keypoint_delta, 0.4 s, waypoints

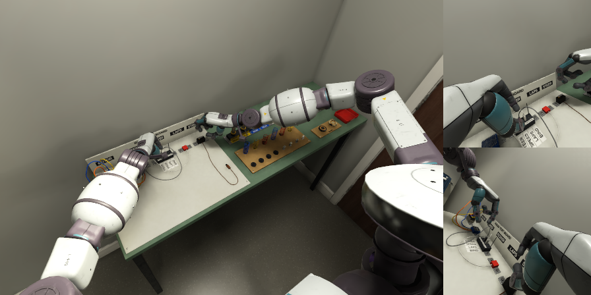R -43 841 807, -50 86 12, -82 -52 24, 9, tips 24 37 133, 26 79 135, 9 54 92. L -221 830 680, 26 90 36, 35 26 -90, 9, tips 22 -37 153, 23 -79 155, 9 -54 93. Base. Camera 1769, 4 76 65, 100 -5 0

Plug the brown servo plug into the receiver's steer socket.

R513489498538515460524520452t500500500m500500500 L598484481426508510445504503t500500500i500500500m500500500 B500500500
